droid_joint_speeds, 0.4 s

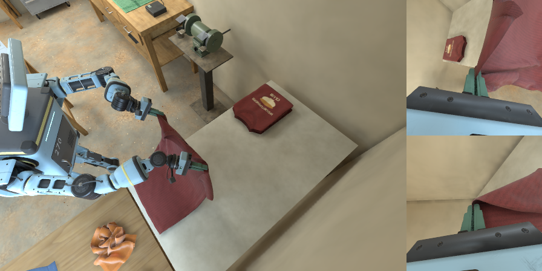R joints 104 18 -86 39 -154 40 -43, 848 -289 348, 92 -23 -32, -37 -23 -90, 2. L joints 101 15 -72 86 39 -83 -5, 654 40 350, 77 -4 -64, -61 -36 -71, 2. Torso joints 482. Base. Camera 868 -597 1215, -1 48 -88, 99 -12 -7

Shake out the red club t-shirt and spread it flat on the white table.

[0.00, -0.03, 0.00, -0.05, 0.01, -0.02, -0.01, 1.00, -0.01, 0.00, 0.00, -0.01, 0.00, 0.02, -0.01, 1.00, 0.000, 0.000, 0.000, 0.000]
